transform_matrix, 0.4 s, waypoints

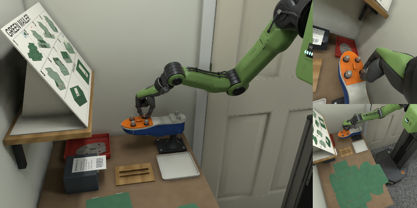R 518 -378 937, 6 -3 -100, 72 -69 6, 5, tips 16 32 124, 15 61 126, 7 45 63, -10 43 55. Base. Camera 776 566 1494, -28 -84 -46, -95 31 0
matrix: 0.687 0.724 0.059 0.518 0.727 -0.686 -0.031 -0.378 0.018 0.064 -0.998 0.937; gripper: 0.005; thumb: 0.016 0.032 0.124; index: 0.015 0.061 0.126; middle: 0.007 0.045 0.063; ring: -0.010 0.043 0.055
base: 0.000 0.000 0.000

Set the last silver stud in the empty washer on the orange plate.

matrix: 0.686 0.725 0.058 0.517 0.727 -0.686 -0.030 -0.378 0.019 0.063 -0.998 0.936; gripper: 0.012; thumb: 0.016 0.028 0.124; index: 0.015 0.066 0.126; middle: 0.007 0.044 0.065; ring: -0.010 0.042 0.057
